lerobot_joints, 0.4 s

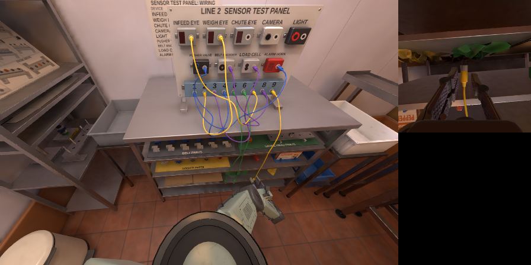R joints 26 50 124 42 -10 -85 44, 727 -299 403, 92 27 -28, -26 96 8, 28. Torso joints 581. Base. Head 10 45. Camera 236 14 1313, 70 12 -71, 17 -99 0
{"j1.pos": 26.4, "j2.pos": 50.0, "j3.pos": 124.0, "j4.pos": 41.7, "j5.pos": -9.9, "j6.pos": -84.8, "j7.pos": 44.1, "grip.pos": 24, "t1.pos": 581.0, "forward.pos": 0.0, "left.pos": 0.0, "turn_left.pos": 0.0, "pan.pos": 9.9, "tilt.pos": 45.0}

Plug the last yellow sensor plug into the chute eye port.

{"j1.pos": 25.5, "j2.pos": 50.3, "j3.pos": 124.4, "j4.pos": 42.8, "j5.pos": -9.8, "j6.pos": -84.5, "j7.pos": 44.3, "grip.pos": 0, "t1.pos": 581.0, "forward.pos": 0.1, "left.pos": 0.0, "turn_left.pos": 0.0, "pan.pos": 9.8, "tilt.pos": 44.9}
